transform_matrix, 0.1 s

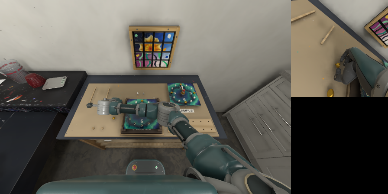R 483 217 821, 0 1 -100, 100 -8 0, 14, tips 17 26 106, 17 67 107, 6 43 74, -10 40 66, -21 39 59. Base. Head 0 54. Camera 127 0 1453, 59 0 -81, 0 -100 0
matrix: 0.085 0.996 -0.004 0.483 0.996 -0.085 0.007 0.217 0.006 -0.005 -1.000 0.821; gripper: 0.014; thumb: 0.017 0.026 0.106; index: 0.017 0.067 0.107; middle: 0.006 0.043 0.074; ring: -0.010 0.040 0.066; little: -0.021 0.039 0.059
base: 0.000 0.000 0.000
head: -0.001 0.941

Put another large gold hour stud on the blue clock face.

matrix: 0.087 0.996 -0.004 0.483 0.996 -0.087 0.007 0.217 0.007 -0.005 -1.000 0.814; gripper: 0.015; thumb: 0.017 0.026 0.107; index: 0.017 0.068 0.108; middle: 0.006 0.044 0.075; ring: -0.010 0.040 0.067
